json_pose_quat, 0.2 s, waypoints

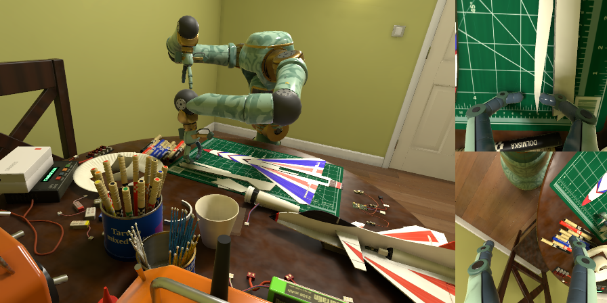R 357 20 178, 0 0 -100, 0 100 0, 83, tips 0 -50 96, 0 49 97. L 391 257 1, -12 13 -98, 73 69 0, 16, tips 0 14 85, 0 -13 85. Camera 600 950 358, -37 -84 -40, -92 37 8
{"right": {"position": [0.357, 0.020, 0.178], "rotation": [0.001, 0.001, -1.000, 0.001], "gripper": 0.083, "thumb": [0.000, -0.050, 0.096], "index": [0.000, 0.049, 0.097]}, "left": {"position": [0.391, 0.257, 0.001], "rotation": [0.081, -0.394, -0.915, -0.034], "gripper": 0.016, "thumb": [0.000, 0.014, 0.085], "index": [0.000, -0.013, 0.085]}}

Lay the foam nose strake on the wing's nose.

{"left": {"position": [0.391, 0.256, -0.001], "rotation": [0.080, -0.396, -0.914, -0.036]}}
